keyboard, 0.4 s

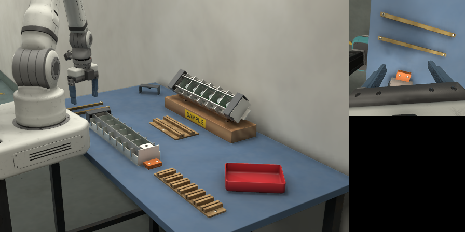R -337 590 1733, 0 100 1, 61 -1 79, 96. Base. Camera 670, 0 36 93, 100 0 0

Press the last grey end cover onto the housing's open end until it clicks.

> d13 r1 w16 e2 z9 B -1 0 0.0
